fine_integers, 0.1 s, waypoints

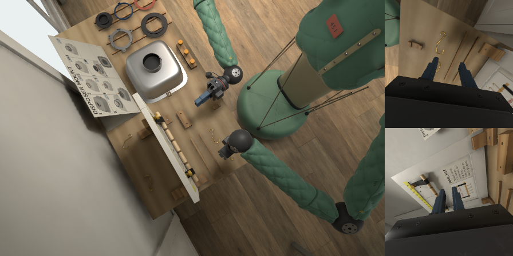R 609 -128 171, 99 15 5, 2 19 -98, 17. L 607 118 114, 17 3 -99, 97 15 17, 50. Base. Camera 769 112 1261, -7 -14 -99, -86 51 -1
60946,-12774,17127,-11181,11474,-9772,1674,60657,11821,11365,19703,22941,2008,4965,0,0,0

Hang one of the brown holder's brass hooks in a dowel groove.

60963,-12771,17234,-11178,11470,-9768,1674,59275,11471,6938,20206,23689,801,4965,5,-4,-6
